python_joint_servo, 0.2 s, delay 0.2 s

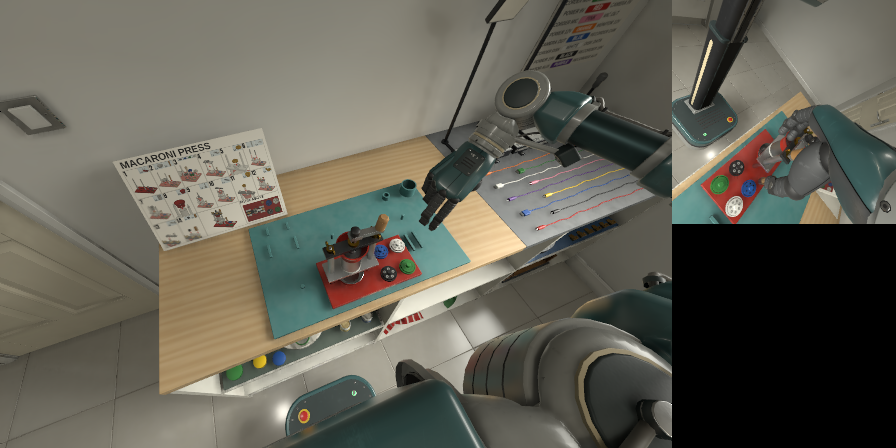R joints 93 92 -96 108 128 -88 -98, 340 -343 341, 5 6 -100, -35 94 4, 60, tips 15 10 124, 24 85 126, 7 84 125, -10 40 66, -22 39 60. Torso joints 855. Base. Camera 119 -32 765, 53 -20 -83, -36 -93 0
arm.servo_j([1.617, 1.614, -1.678, 1.876, 2.236, -1.529, -1.718])
arm.gripper.move(0.060)
arm.move_thumb(0.015, 0.010, 0.124)
arm.move_index(0.024, 0.085, 0.126)
arm.move_middle(0.007, 0.084, 0.125)
arm.move_ring(-0.010, 0.040, 0.066)
arm.move_little(-0.022, 0.039, 0.060)
torso.move(0.855)
base.move(0.000, 0.000, 0.000)

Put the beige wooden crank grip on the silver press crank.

finish()
